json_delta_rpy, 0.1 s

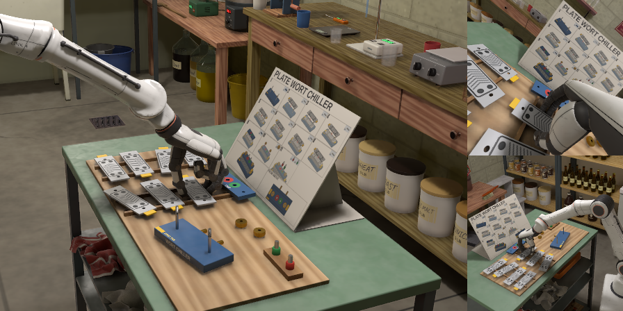R 708 -175 32, -1 1 -100, 93 -36 -1, 45, tips 22 33 176, 34 100 178, 9 100 178, -14 57 86, -30 57 77. Base. Camera -363 -1322 806, 66 63 -40, 70 -72 3

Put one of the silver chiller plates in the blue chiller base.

{"arm": {"position": {"x": -0.5, "y": -0.2, "z": 6.0}, "grip": 0.22, "thumb": {"thumb_x": 0.3, "thumb_y": 4.5, "thumb_z": -1.4}, "index": {"index_x": -0.4, "index_y": -2.3, "index_z": -0.9}, "middle": {"middle_x": 0.5, "middle_y": -2.5, "middle_z": -1.3}, "ring": {"ring_x": 0.5, "ring_y": 0.0, "ring_z": -1.2}, "little": {"little_x": -0.1, "little_y": 0.2, "little_z": -0.9}}}
